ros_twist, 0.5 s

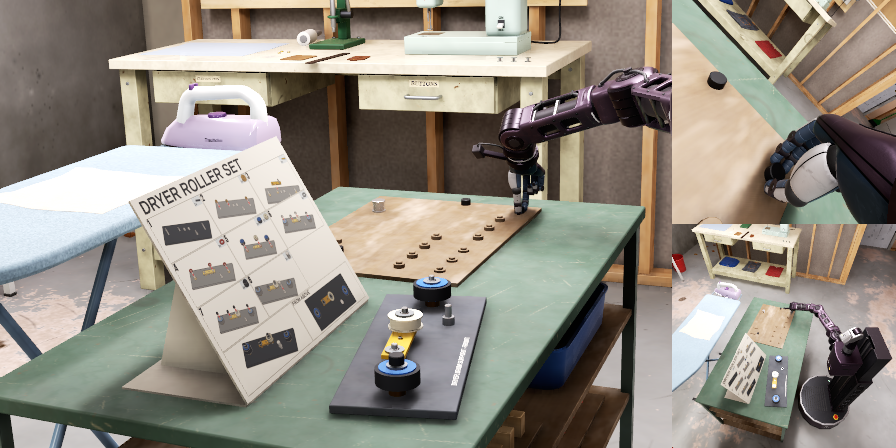R 355 -702 22, 0 0 -100, -17 -99 0, 15, tips 12 23 105, 21 51 106, 5 50 106, -8 33 56, -18 33 50. Base. Camera 338 1494 609, 17 -95 -27, -99 -16 -5

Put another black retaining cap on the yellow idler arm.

twist: {linear: {x: 0.005, y: 0.002, z: 0.021}, angular: {x: 0.00, y: 0.00, z: 0.00}}
gripper: {position: 0.000}
thumb: {thumb_x: 0.003, thumb_y: 0.023, thumb_z: -0.007}
index: {index_x: -0.002, index_y: -0.006, index_z: -0.004}
middle: {middle_x: 0.000, middle_y: -0.004, middle_z: -0.006}
ring: {ring_x: 0.000, ring_y: 0.000, ring_z: -0.007}
little: {little_x: 0.002, little_y: 0.003, little_z: -0.006}
cmd_vel: {linear: {x: 0.000, y: 0.000}, angular: {z: 0.000}}
